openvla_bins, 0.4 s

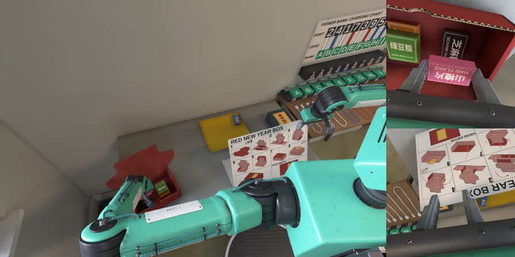R 478 -11 907, 2 44 90, -98 17 -6, 37. L -241 317 1026, -6 46 89, -86 42 -28, 69. Base. Camera 1872, -5 -62 -78

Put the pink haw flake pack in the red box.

128 128 128 128 128 128 86 128 149 154 127 128 128 141 128 128 128
